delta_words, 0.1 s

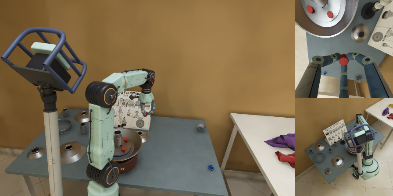R 14 618 967, 1 100 0, 40 0 92, 19, tips 0 -17 146, 15 8 146, -16 10 146. Base. Camera 913, 2 47 88, 100 -4 0

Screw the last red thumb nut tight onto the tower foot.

R left 54 up 6 near 10 ccw 7 tipleft 1 close 15t500514493i483489490m517489490 B500500500
